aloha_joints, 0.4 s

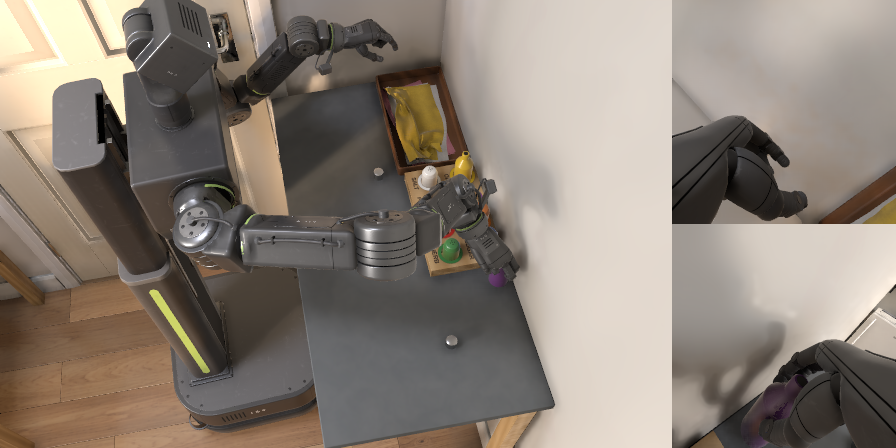R joints 108 28 -137 91 63 -73 148, 611 -263 84, 28 -1 -96, 32 -94 10, 33, tips 12 15 104, 21 59 105, 6 61 105, -9 36 47, -18 35 43. L joints 5 23 8 138 19 -67 11, 508 267 197, 62 -2 -79, -79 3 -62, 17, tips 12 -19 105, 13 -61 106, 5 -36 62, -8 -34 55, -18 -33 50. Torso joints 686. Base. Camera 216 -834 1311, 6 52 -85, 97 -22 -6
[0.081, 0.400, 0.144, 2.402, 0.330, -1.164, 0.190, 0.21, 0.012, -0.019, 0.105, 0.013, -0.061, 0.106, 0.005, -0.036, 0.062, -0.008, -0.034, 0.055, -0.018, -0.033, 0.050, 1.884, 0.493, -2.396, 1.591, 1.102, -1.273, 2.579, 0.41, 0.012, 0.015, 0.104, 0.021, 0.059, 0.105, 0.006, 0.061, 0.105, -0.009, 0.036, 0.047, -0.018, 0.035, 0.043, 0.686, 0.000, 0.000, 0.000]

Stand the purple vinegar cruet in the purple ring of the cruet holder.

[0.081, 0.400, 0.145, 2.402, 0.331, -1.164, 0.189, 0.22, 0.012, -0.019, 0.105, 0.012, -0.062, 0.106, 0.005, -0.036, 0.062, -0.008, -0.034, 0.055, -0.018, -0.033, 0.049, 2.020, 0.523, -2.361, 1.672, 1.186, -1.352, 2.511, 0.22, 0.014, 0.034, 0.100, 0.019, 0.052, 0.103, 0.005, 0.051, 0.102, -0.009, 0.035, 0.047, -0.018, 0.034, 0.044, 0.686, 0.000, 0.000, 0.000]
